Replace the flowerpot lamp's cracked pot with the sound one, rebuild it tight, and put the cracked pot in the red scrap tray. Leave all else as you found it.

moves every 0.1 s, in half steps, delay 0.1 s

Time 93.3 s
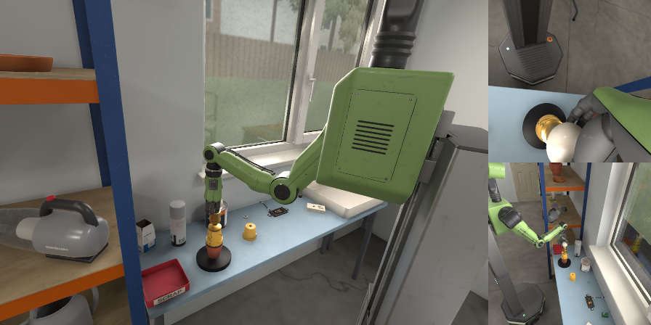C521 R480626464499583556496556417063t515507625i522585625m504585625r488585621e540585427

R488500503499610494500
R489500505501612494500
R489500507501612494500
R492500510503614495500
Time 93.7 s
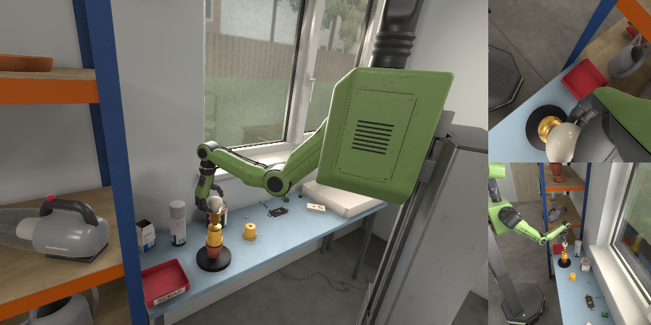C521 R479626464543582537439557445062t515508625i522585625m504585625r488585621e535581431

R495500512503614497500
R498500511503614497500
R500500510503614497500
R503500512506614499500
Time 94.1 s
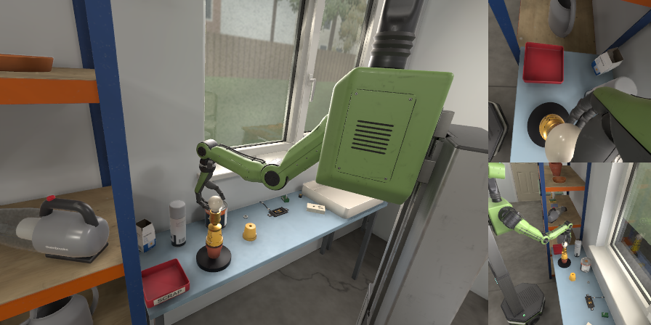C521 R479626464560580493420560508062t515508625i522585625m504585625r488585621e534579436

R507500511506614501500
R511500510506614501500
R510498508504612501500
R512500505505612503500
